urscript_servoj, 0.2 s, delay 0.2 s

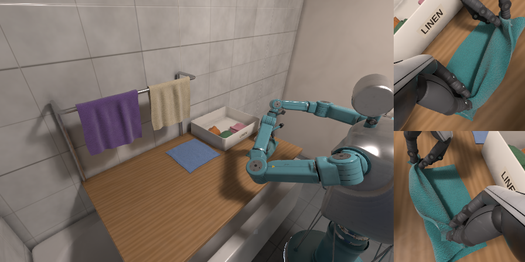R joints 97 21 -82 66 104 -79 -3, 559 -67 60, -51 -5 -86, 51 79 -35, 2, tips 15 33 126, 22 51 126, 4 51 126. L joints 76 28 -55 107 63 -101 57, 499 91 62, -40 -7 -91, -90 18 39, 2, tips 15 -34 126, 21 -51 126, 4 -51 126. Torso joints 186. Base. Camera 24 974 762, 67 -53 -51, -63 -78 -1
servoj([1.6902, 0.3706, -1.4229, 1.1599, 1.8174, -1.3752, -0.0478]) # right
rq_move(249) # right
set_thumb([0.015, 0.033, 0.126]) # right
set_index([0.022, 0.051, 0.126]) # right
set_middle([0.004, 0.051, 0.126]) # right
servoj([1.3319, 0.4930, -0.9646, 1.8658, 1.0917, -1.7696, 1.0000]) # left
rq_move(249) # left
set_thumb([0.015, -0.034, 0.126]) # left
set_index([0.021, -0.051, 0.126]) # left
set_middle([0.004, -0.051, 0.126]) # left
set_torso([0.186])
set_base([0.000, 0.000, 0.0000])

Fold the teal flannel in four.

servoj([1.6887, 0.3536, -1.4215, 1.1220, 1.8282, -1.3963, -0.0692]) # right
rq_move(255) # right
set_thumb([0.016, 0.049, 0.121]) # right
set_index([0.020, 0.044, 0.123]) # right
set_middle([0.005, 0.045, 0.124]) # right
servoj([1.3338, 0.4845, -0.9610, 1.8312, 1.1101, -1.7712, 0.9837]) # left
rq_move(255) # left
set_thumb([0.016, -0.050, 0.121]) # left
set_index([0.020, -0.044, 0.123]) # left
set_middle([0.005, -0.046, 0.124]) # left
